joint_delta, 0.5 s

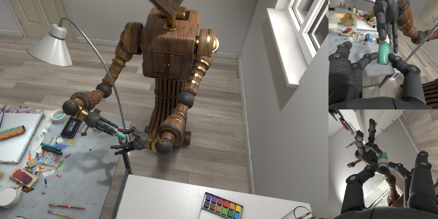R joints 41 22 82 -94 100 -26, 644 -193 259, 14 90 -42, -57 -28 -78, 20, tips 0 -20 144, 23 84 143, 0 18 146, -23 78 145. L joints 59 -15 41 -111 97 -161, 656 -141 242, -27 -93 -24, -96 23 17, 19, tips 0 19 144, 23 -77 145, 0 -18 146, -23 -88 141. Torso joints 658. Camera 1242 157 1179, -64 -10 -76, -16 99 1

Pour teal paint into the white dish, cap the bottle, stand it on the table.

R496503504505492573485t500529486i500504497m500458474r500500500 L498500504499500499485t500472486i500499500m500543473r500499499
